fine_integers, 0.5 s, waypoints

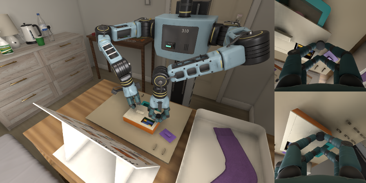R 453 -79 72, -14 22 -97, -81 -59 -1, 18, tips 19 -17 130, 19 17 131, -19 6 127, -19 -5 127. L 479 63 66, 2 2 -100, -46 89 1, 18, tips 19 18 130, 19 -17 131, -19 -6 127, -19 5 127. Base. Camera 914 242 563, -67 -45 -59, -53 85 -4
45269,-7892,7202,-26670,13576,3460,1774,1861,-1676,13040,1857,1718,13081,-1857,592,12699,-1857,-521,12713,47925,6297,6611,-7436,30295,183,1810,1890,1774,13038,1857,-1656,13058,-1857,-569,12743,-1857,536,12750,0,0,0

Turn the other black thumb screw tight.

47258,-8054,7341,-11757,25635,2061,328,1865,-175,12458,1857,-725,11964,-1857,-633,12022,-1857,730,12029,47432,4006,6682,13510,28119,-174,322,1875,201,12444,1857,725,11960,-1857,646,12017,-1857,-677,12021,-4,9,-1
